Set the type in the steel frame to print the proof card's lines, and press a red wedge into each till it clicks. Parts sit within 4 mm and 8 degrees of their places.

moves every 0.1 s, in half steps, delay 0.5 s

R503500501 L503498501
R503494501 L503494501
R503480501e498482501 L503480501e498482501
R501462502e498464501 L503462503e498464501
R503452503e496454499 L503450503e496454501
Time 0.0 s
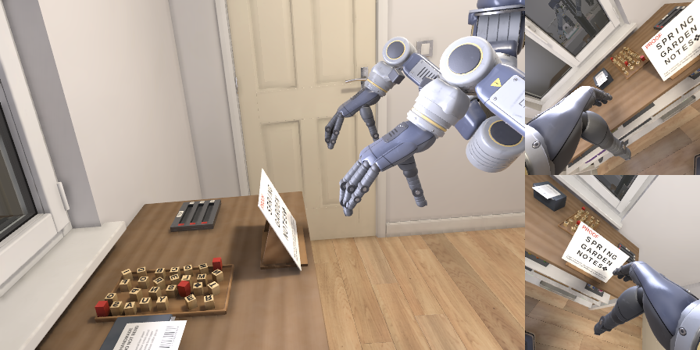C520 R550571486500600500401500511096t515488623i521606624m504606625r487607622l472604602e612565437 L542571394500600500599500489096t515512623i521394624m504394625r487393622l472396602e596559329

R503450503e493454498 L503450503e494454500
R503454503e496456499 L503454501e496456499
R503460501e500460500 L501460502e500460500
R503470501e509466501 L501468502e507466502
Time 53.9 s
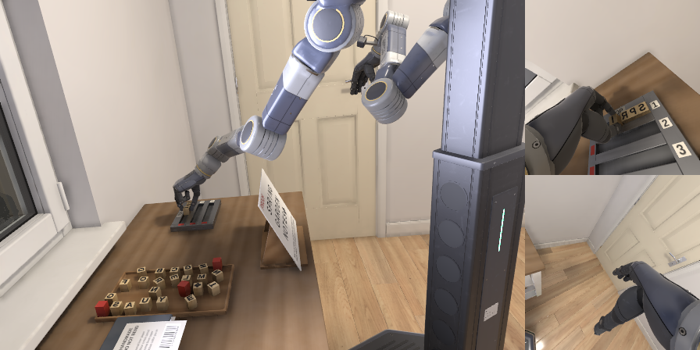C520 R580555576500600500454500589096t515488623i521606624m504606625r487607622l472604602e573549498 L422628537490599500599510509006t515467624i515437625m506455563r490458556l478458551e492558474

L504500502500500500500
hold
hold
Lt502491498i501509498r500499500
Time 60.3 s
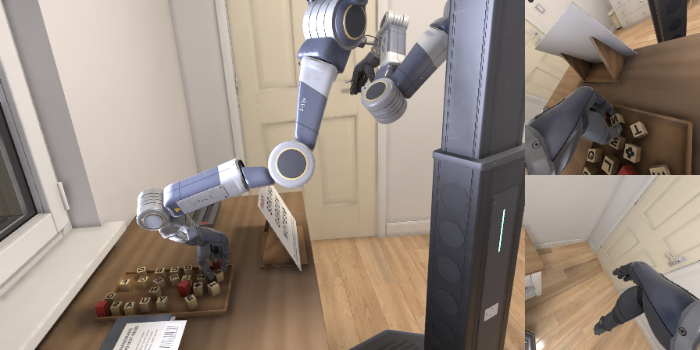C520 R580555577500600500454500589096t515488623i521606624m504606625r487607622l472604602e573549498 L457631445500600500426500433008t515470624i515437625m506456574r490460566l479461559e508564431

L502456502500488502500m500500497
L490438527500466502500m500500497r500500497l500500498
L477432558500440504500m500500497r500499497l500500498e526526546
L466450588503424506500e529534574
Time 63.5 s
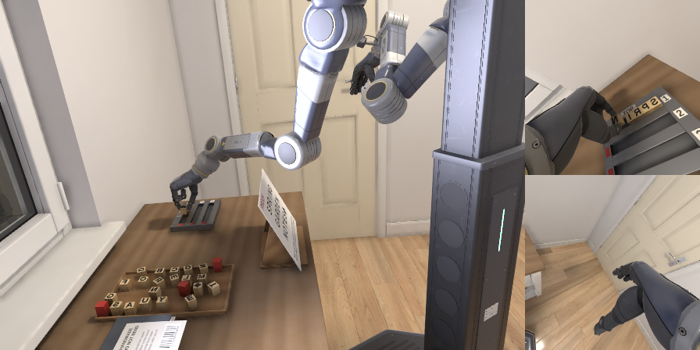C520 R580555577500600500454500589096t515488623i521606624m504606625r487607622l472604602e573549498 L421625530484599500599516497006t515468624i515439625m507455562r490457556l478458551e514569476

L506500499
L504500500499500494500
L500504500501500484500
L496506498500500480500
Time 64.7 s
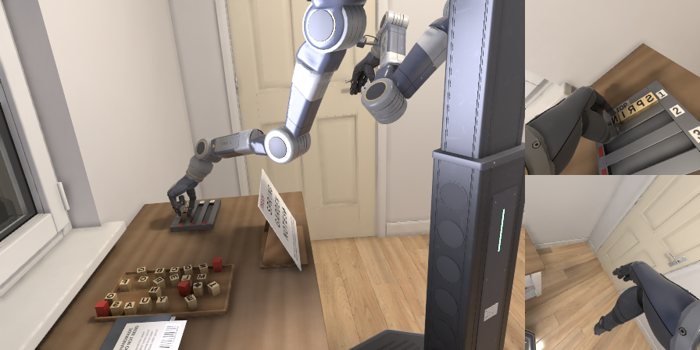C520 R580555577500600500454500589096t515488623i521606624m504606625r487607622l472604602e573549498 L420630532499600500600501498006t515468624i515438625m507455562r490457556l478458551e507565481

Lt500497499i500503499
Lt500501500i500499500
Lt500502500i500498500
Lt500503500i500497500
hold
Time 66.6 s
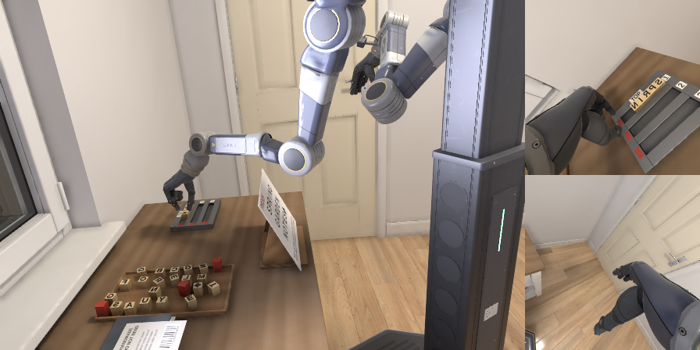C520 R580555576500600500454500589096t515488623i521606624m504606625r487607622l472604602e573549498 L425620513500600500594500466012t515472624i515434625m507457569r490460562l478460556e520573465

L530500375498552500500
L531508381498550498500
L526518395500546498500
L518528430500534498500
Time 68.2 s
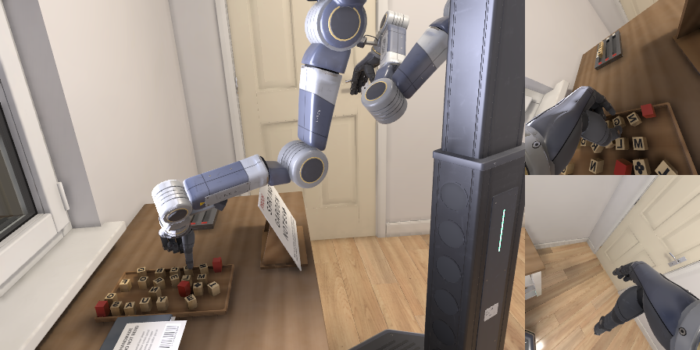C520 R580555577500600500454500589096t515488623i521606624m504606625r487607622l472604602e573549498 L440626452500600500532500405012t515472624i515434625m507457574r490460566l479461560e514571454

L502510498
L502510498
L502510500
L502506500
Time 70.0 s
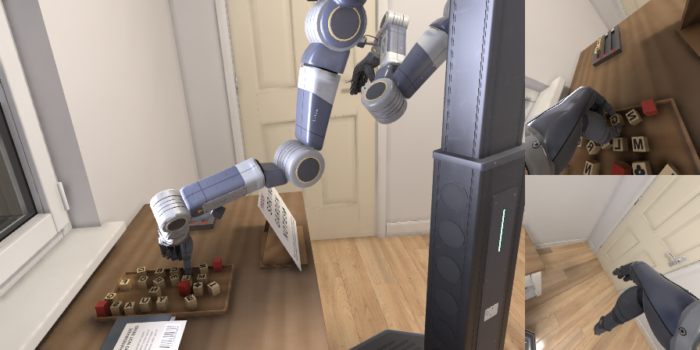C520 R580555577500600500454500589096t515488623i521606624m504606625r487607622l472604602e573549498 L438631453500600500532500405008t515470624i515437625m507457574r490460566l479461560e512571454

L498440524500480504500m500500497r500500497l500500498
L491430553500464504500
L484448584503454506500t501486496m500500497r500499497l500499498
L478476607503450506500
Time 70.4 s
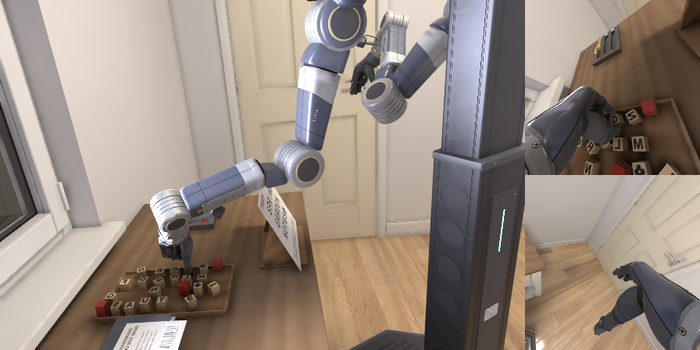C520 R580555577500600500454500589096t515488623i521606624m504606625r487607622l472604602e573549498 L438630452500600500533500406005t515468624i515438625m507457570r490460562l479461556e513571454

L475492619503448506500m500500497l500499498
L475496621505446508500
L475500617505448510500m500499498r499499499l500499499
L477500615505450508500
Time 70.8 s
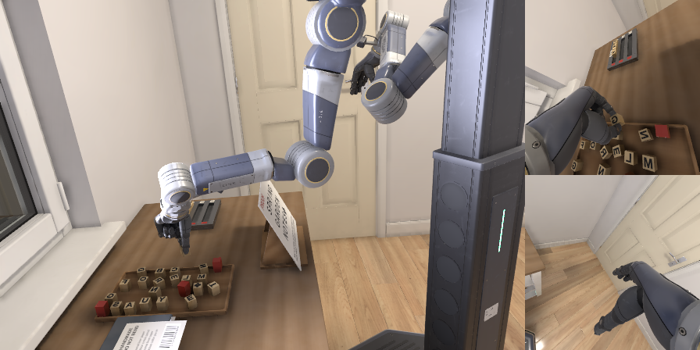C520 R580555576500600500454500589096t515488623i521606624m504606625r487607622l472604602e573549498 L436618460497600499550501414006t515468624i515439625m507457567r490460559l479461554e518573457

L477498615505450508500
L475498617505450510500m500499500r500498499
L476506613507450507500
L478514607507452507500
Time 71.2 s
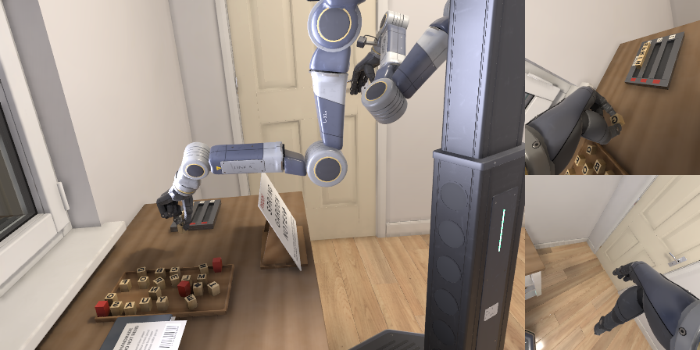C520 R580555577500600500454500589096t515488623i521606624m504606625r487607622l472604602e573549498 L429617489493600500582506443006t515468624i515438625m507456563r490459557l478459551e529574460

L485524578507462507500
L494532541505476506500
L499526512502488502500
L502510502
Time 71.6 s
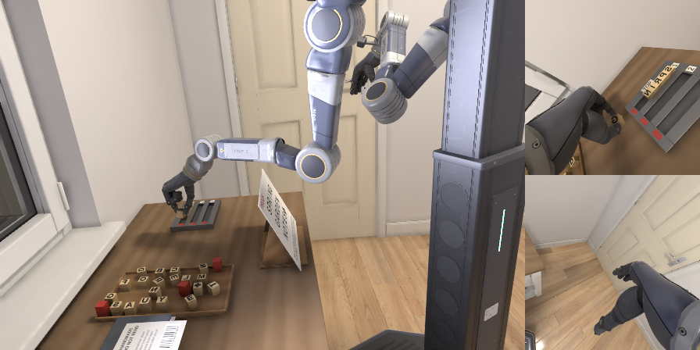C520 R580555577500600500454500589096t515488623i521606624m504606625r487607622l472604602e573549498 L424617514488599500597512477006t515468624i515438625m507455563r490457556l478459551e522573467

hold
hold
hold
hold
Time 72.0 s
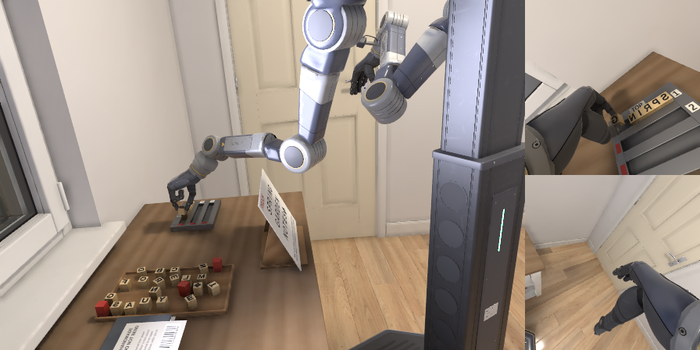C520 R580555577500600500454500589096t515488623i521606624m504606625r487607622l472604602e573549498 L421624525485599500599515497006t515468624i515438625m507455563r490457556l478459551e517570475

hold
L502498498
hold
L502498498
hold
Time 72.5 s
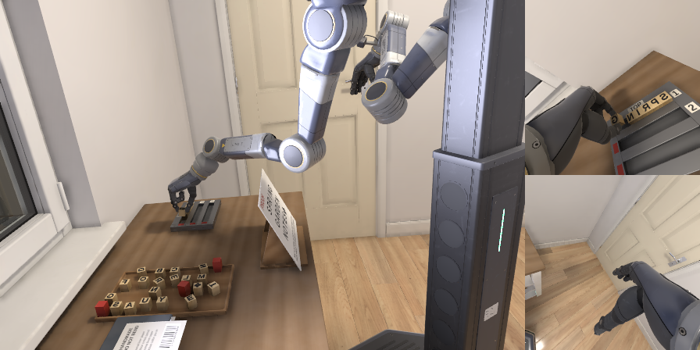C520 R580555577500600500454500589096t515488623i521606624m504606625r487607622l472604602e573549498 L421624525485599500599515497006t515468624i515438625m507455563r490457556l478459551e517570475

hold
L502500500500498500500
L502504500
L502506502
L502508502
L502508502
L502508502
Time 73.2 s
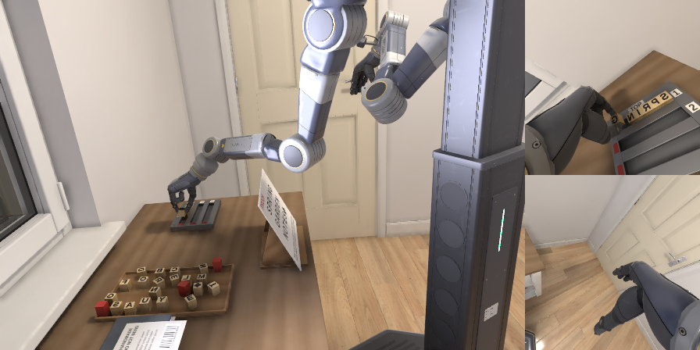C520 R580555577500600500454500589096t515488623i521606624m504606625r487607622l472604602e573549498 L421624525485599500599515498006t515468624i515438625m507455563r490457556l478459551e516570475

L502506502
L504506500
L506504499
L506502499
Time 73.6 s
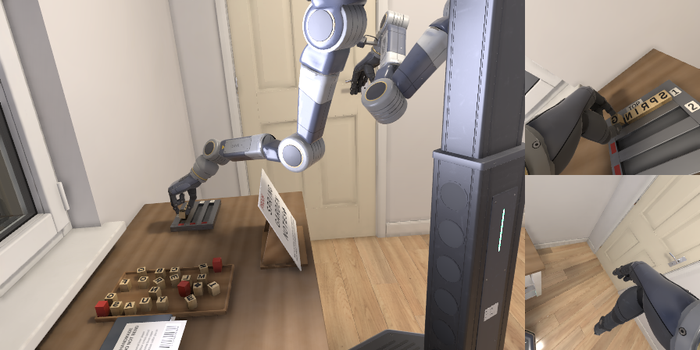C520 R580555577500600500454500589096t515488623i521606624m504606625r487607622l472604602e573549498 L421626525485599500599515498006t515468624i515438625m507455563r490457556l478459551e516570475

L502502500501500494500
L498504498501500486500
L496506498500498480500
L494506503500498480500
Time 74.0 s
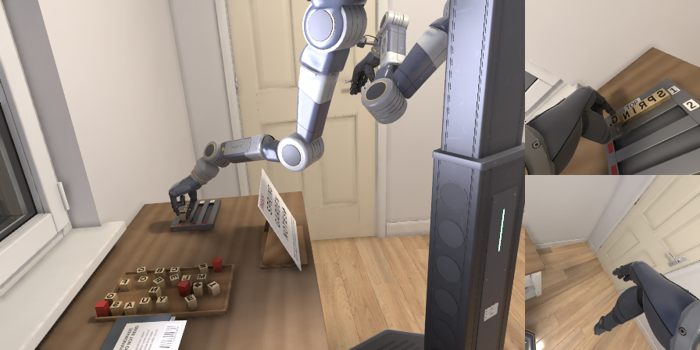C520 R580555577500600500454500589096t515488623i521606624m504606625r487607622l472604602e573549498 L421628526485599500599515498006t515468624i515438625m507455563r490457556l478459551e516570476

L497506506499500486500
L501502506
L502502504
hold
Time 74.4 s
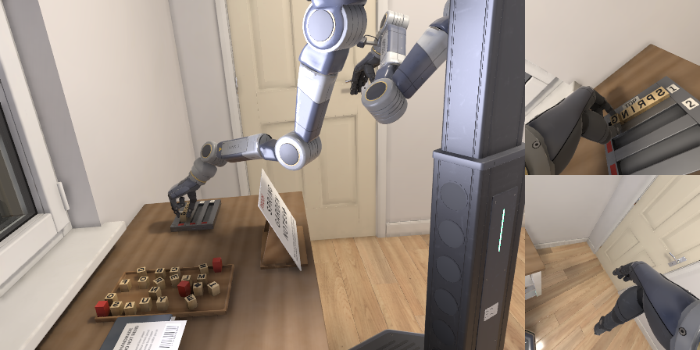C520 R580555577500600500454500589096t515488623i521606624m504606625r487607622l472604602e573549498 L421629526494600500600506499006t515468624i515438625m507455563r490457556l478459551e513568478

hold
L502498500
hold
hold
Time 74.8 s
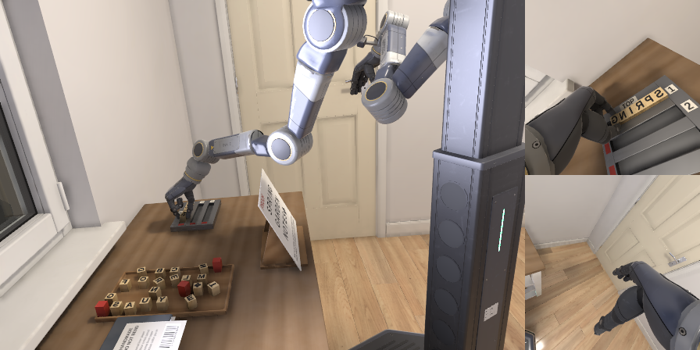C520 R580555576500600500454500589096t515488623i521606624m504606625r487607622l472604602e573549498 L420630527500600500600500499006t515468624i515438625m507455563r490457556l478459551e509566480

hold
hold
L502498500
hold
hold
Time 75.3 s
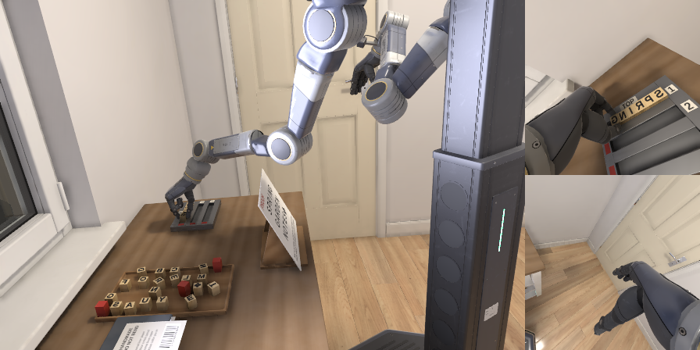C520 R580555577500600500454500589096t515488623i521606624m504606625r487607622l472604602e573549498 L420630527500600500600500499006t515468624i515439625m507455563r490457556l478459551e509566480

hold
Lt500492498i501509497
Lt500499500i500501500
Lt500501500i500499500
Lt500502500i500497500
Lt500502500i500497500
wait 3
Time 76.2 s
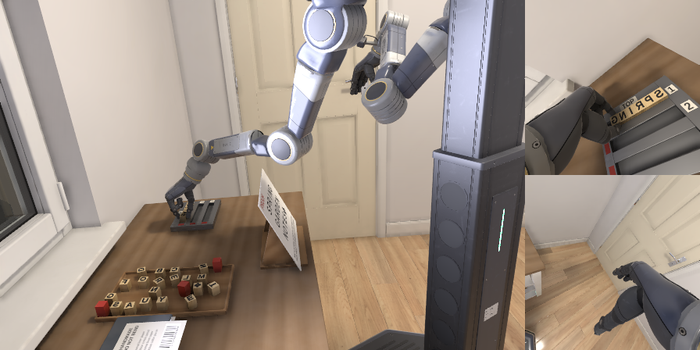C520 R580555577500600500454500589096t515488623i521606624m504606625r487607622l472604602e573549498 L420630527500600500600500499007t515469624i515438625m507455563r490457556l478459551e509566480

L502490498
L504472498i499498500
L500456482i500499500m500502503r500501504l500501502
L491452445500502500500t501501500m500500504l501502505
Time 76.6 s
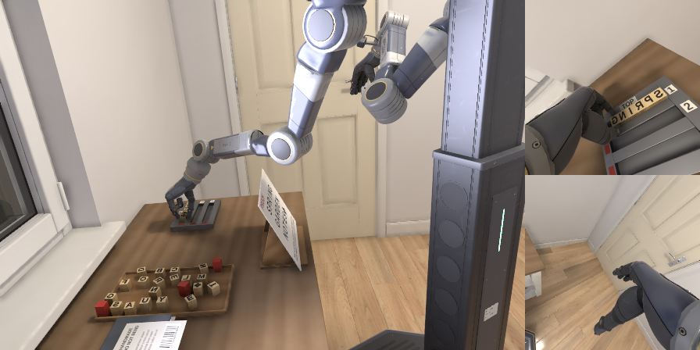C520 R580555577500600500454500589096t515488623i521606624m504606625r487607622l472604602e573549498 L420630527500600500600500499011t514471624i515436625m507455563r490457556l478459551e509566480

L481460407500504500500m500501505r500502507l500501504
L477476386
L474492376500502500500t500501500m499502505r500499503l500500502
L472498374500504500500r500500502
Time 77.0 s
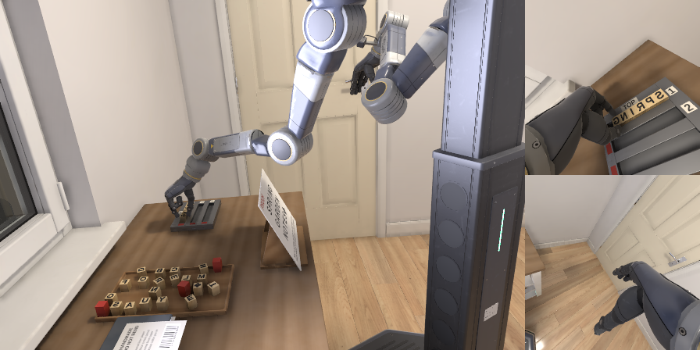C520 R580555577500600500454500589096t515488623i521606624m504606625r487607622l472604602e573549498 L420628527500600500600500499012t514472624i515434625m507455563r490457556l478459551e510566480

L472498374m500501503r500500502
L474498376500504500500m500500502r500501502l500500502
L474498374m500499502
L474498374
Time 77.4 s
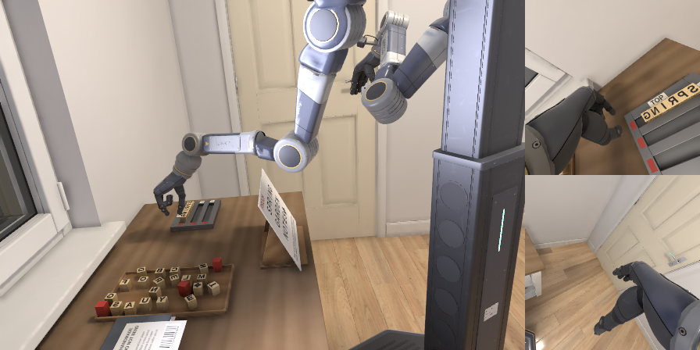C520 R580555576500600500454500589096t515488623i521606624m504606625r487607622l472604602e573549498 L416620509500600500600500497012t515472624i515434625m507456568r490459563l478460556e513569473

L474498374498504500500l501500501
L474498374m500499501
L476500376500504502500
L477502382
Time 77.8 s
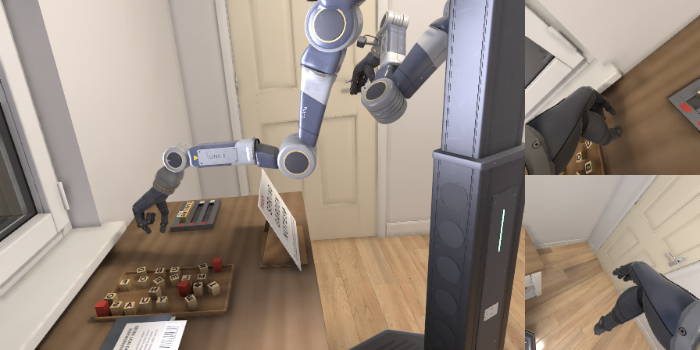C520 R580555577500600500454500589096t515488623i521606624m504606625r487607622l472604602e573549498 L410620482501600500600500494012t515473624i515433626m506458572r490459565l478460558e513570467

L480508397
L488518431498502500500
L495522464
L501512488
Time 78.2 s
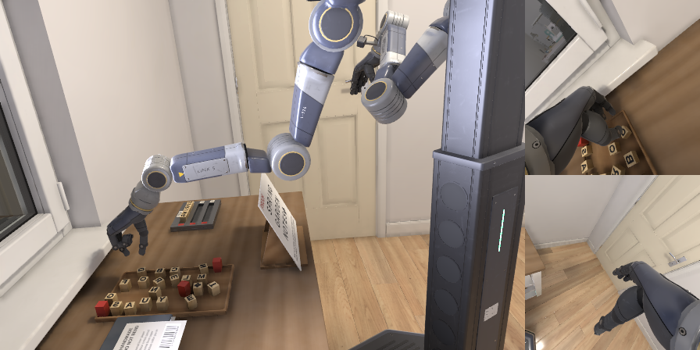C520 R580555577500600500454500589096t515488623i521606624m504606625r487607622l472604602e573549498 L404620454501600500600499492013t515473624i515433626m506457574r490460566l479460559e506568461

L502502498
hold
hold
hold
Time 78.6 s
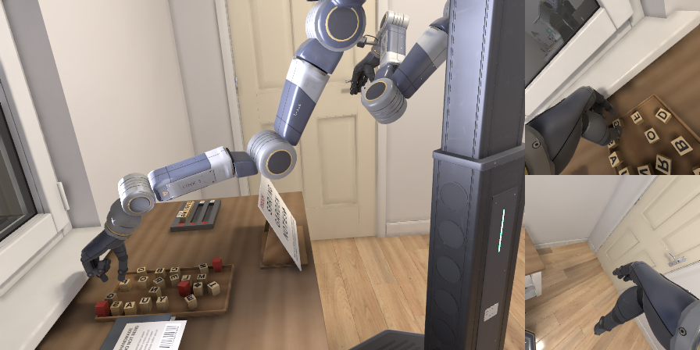C520 R580555576500600500454500589096t515488623i521606624m504606625r487607622l472604602e573549498 L399622433500600500600500490013t515473624i515433626m506456574r490460566l479460559e497564454

L498500496
L495502494500502500500
L495502492
L497504494
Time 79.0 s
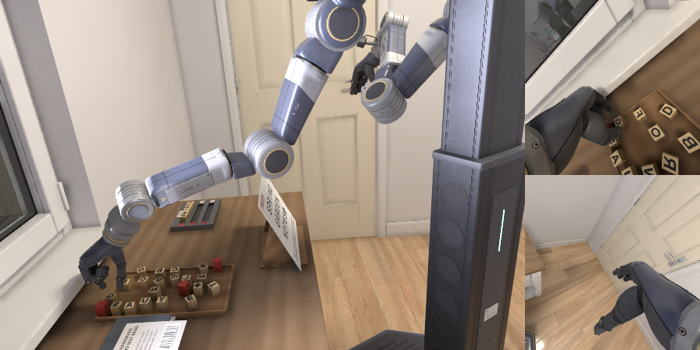C520 R580555577500600500454500589096t515488623i521606624m504606625r487607622l472604602e573549498 L399624431500600500600500490013t515473624i515433626m506456574r490460566l479460559e496563453

L500506496
L502510500
L502510500
L502510500
L502508500
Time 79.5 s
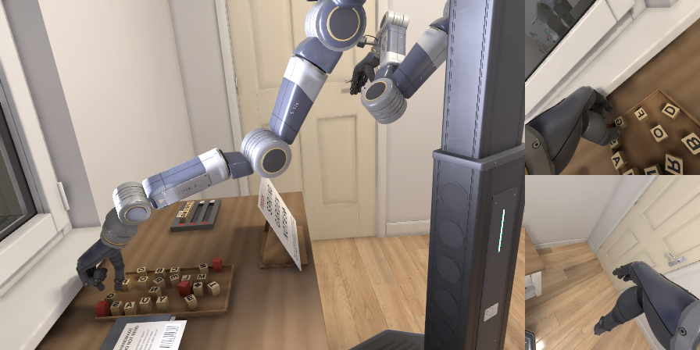C520 R580555577500600500454500589096t515488623i521606624m504606625r487607622l472604602e573549498 L397625430500600500599500489013t515473624i515433626m506456574r490460566l479460559e494562452

L504508500
L502508498
L502510500
L502506500
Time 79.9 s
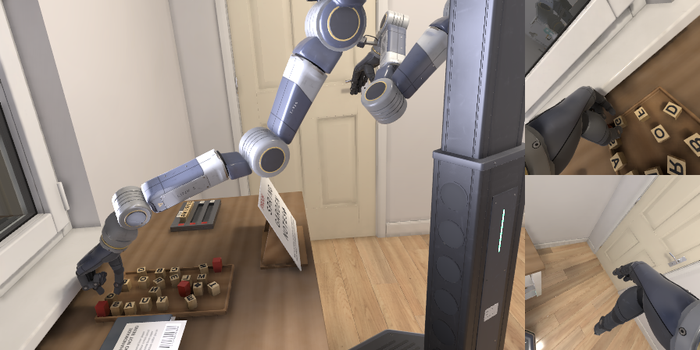C520 R580555577500600500454500589096t515488623i521606624m504606625r487607622l472604602e573549498 L397628430500600500599500489013t515473624i515433626m506456574r490460566l479460559e494561452

hold
hold
L504498500
hold
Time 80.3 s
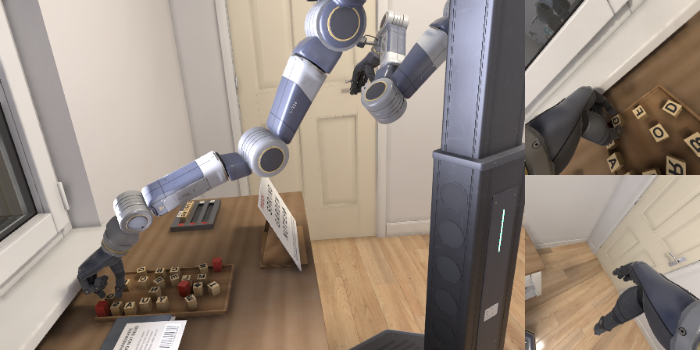C520 R580555577500600500454500589096t515488623i521606624m504606625r487607622l472604602e573549498 L397630430500600500599500489013t515473624i515433626m506456574r490460566l479460559e493561451

Lt500495500i500505500
L502498500
Li500505500
Lt500499499i500502499
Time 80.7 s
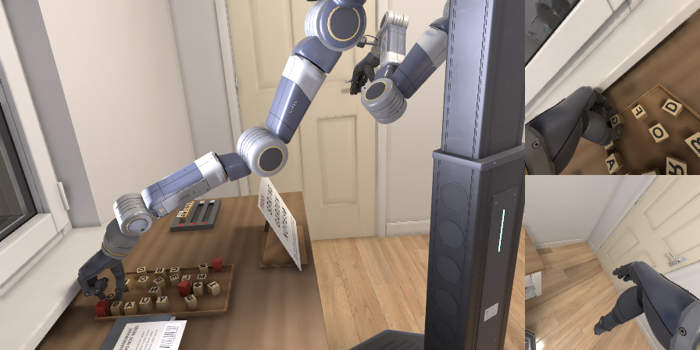C520 R580555577500600500454500589096t515488623i521606624m504606625r487607622l472604602e573549498 L397631430500600500599500489013t515473624i515433626m506456574r490460566l479460559e493561451

Lt501495498i501506498m500500499r500500499l500500499
Lt501491497i502510497m500500497r500500497l500500497
L502490500t501489497i502511497
L502472500i501510497m500500497r500500497l501500498
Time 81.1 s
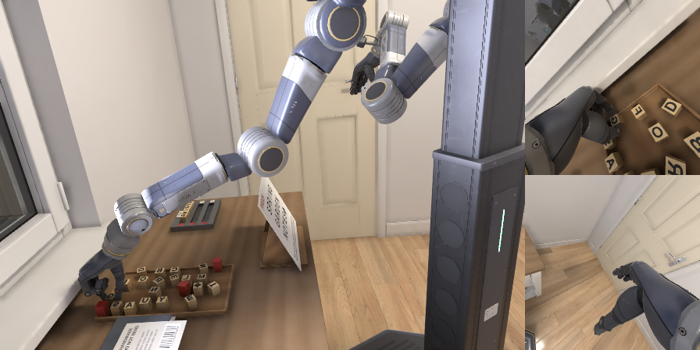C520 R580555577500600500454500589096t515488623i521606624m504606625r487607622l472604602e573549498 L397631430500600500599500489008t515470624i515437626m506456574r490460566l479460559e493561451

L502460500500488502500m500500497r500500497l501499498
L504460500500466500500m500500497l501499498
L508468501500444498500m500500497r500500497l500500498
L510474503500432500500m500500497l500500498
L514484505500428500500m500500497r500499497l500500498
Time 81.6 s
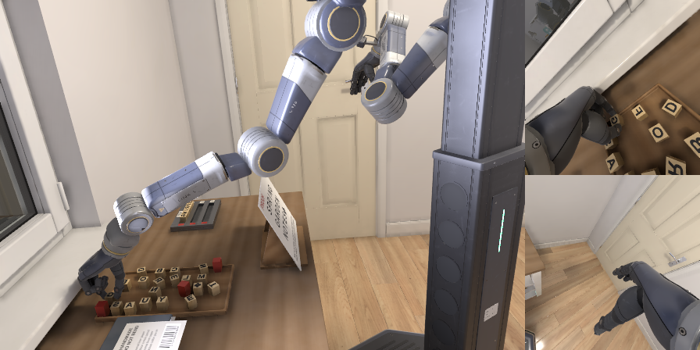C520 R580555577500600500454500589096t515488623i521606624m504606625r487607622l472604602e573549498 L397629430500600500599500489006t515469624i516439625m506456571r490460563l479460556e493561451

L519494506500426500500
L517504506500428500500m500500497r500499498l500499498
L513516505500430500500
L506526501498444500500
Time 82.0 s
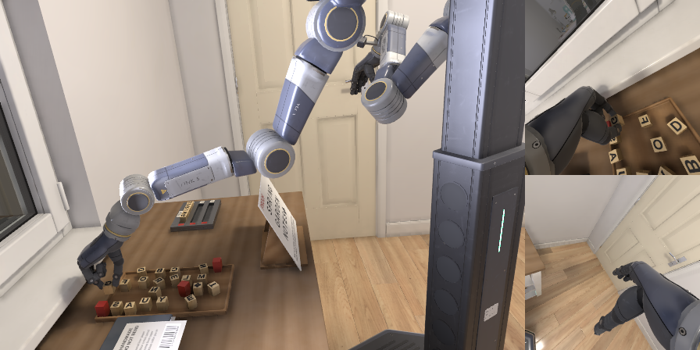C520 R580555577500600500454500589096t515488623i521606624m504606625r487607622l472604602e573549498 L398622430501600500598499520006t515469624i515439625m507456568r490460560l479460554e497564456

L504536500498470500500m500499499r499499499
L504534500
L504522500
L504512500
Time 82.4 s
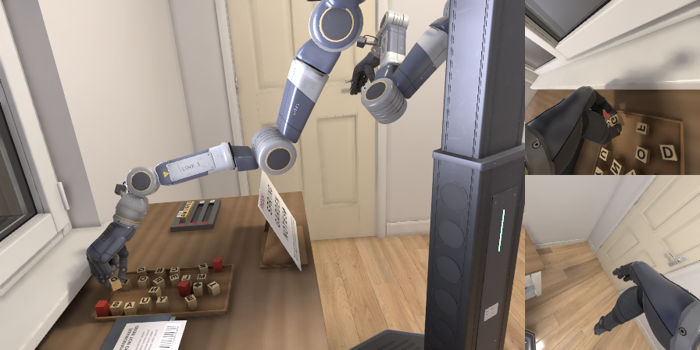C520 R580555577500600500454500589096t515488623i521606624m504606625r487607622l472604602e573549498 L401623432500600501569500572007t515469624i515439625m507456564r490459557l478459551e497564464

L502506500
L502502500
hold
hold
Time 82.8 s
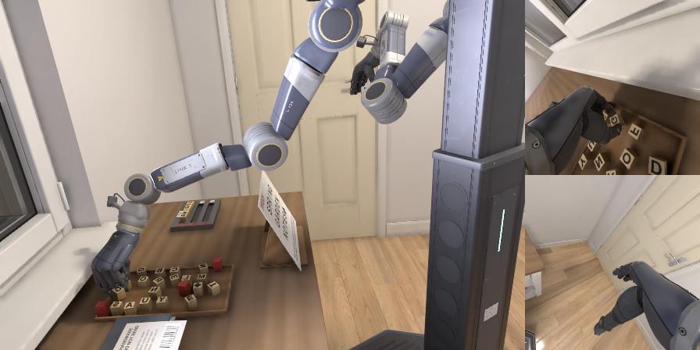C520 R580555577500600500454500589096t515488623i521606624m504606625r487607622l472604602e573549498 L401630432500600500559500581007t515469624i515439625m507455563r490458556l478459551e494562464

hold
hold
hold
L504498502
hold
